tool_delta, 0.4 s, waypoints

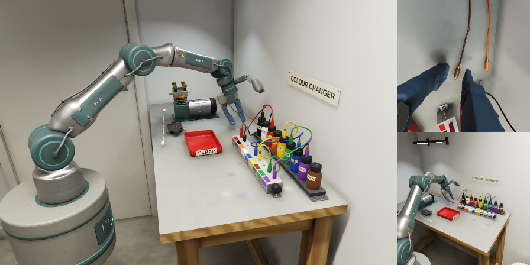R 174 458 1203, 36 93 -8, 90 -37 -21, 32. Base. Camera 506, -2 39 92, 100 4 0

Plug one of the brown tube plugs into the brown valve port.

R500500500500500500498 B500500500
